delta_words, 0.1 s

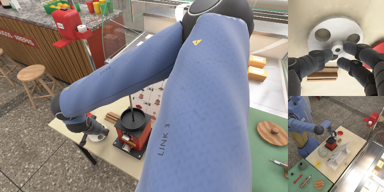R -257 672 385, -5 91 41, -94 -18 28, 11, tips 0 -17 175, 15 21 178, -15 13 176. Base. Camera 709, -2 74 68, 100 2 0

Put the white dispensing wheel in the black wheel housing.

R right 2 up 16 tipaway 0 close 11t500502500i500494498m500501500 B500500500
